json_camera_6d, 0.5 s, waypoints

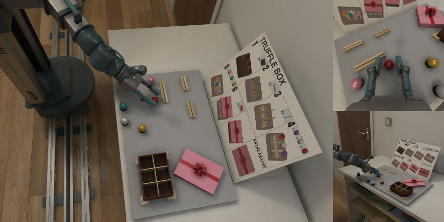R -46 -50 917, 72 55 43, -34 82 -47, 37. Camera 837, 9 -47 -88
{"arm": {"position": [-0.046, -0.050, 0.917], "rotation": [0.610, -0.189, -0.769, -0.338, 0.816, -0.468], "gripper": 0.037}}

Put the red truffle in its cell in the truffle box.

{"arm": {"position": [-0.046, -0.049, 0.919], "rotation": [0.613, -0.189, -0.767, -0.334, 0.818, -0.469], "gripper": 0.026}}
